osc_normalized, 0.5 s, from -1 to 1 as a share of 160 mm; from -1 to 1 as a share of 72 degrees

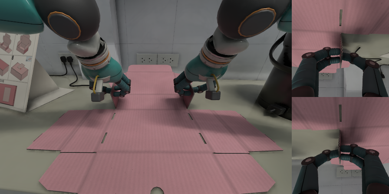R 527 -139 61, 60 0 -80, 0 100 0, 0, tips 0 -9 129, 12 6 129, -12 6 130. L 526 102 58, 60 1 -80, 0 100 0, 0, tips 0 8 129, 12 -7 129, -12 -6 130. Base. Head 0 27. Camera 199 0 212, 89 0 -46, 0 -100 0

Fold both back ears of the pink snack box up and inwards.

[-0.161, 0.003, -0.072, 0.003, 0.008, 0.000, 1.00, 0.000, 0.000, 0.000, 0.000, 0.000, 0.000, 0.000, 0.000, 0.000, -0.157, -0.002, -0.070, -0.002, 0.008, 0.003, 1.00, 0.000, 0.000, 0.000, 0.000, 0.000, 0.000, 0.000, 0.000, 0.000, 0.000, 0.000, 0.000, 0.000, 0.000]
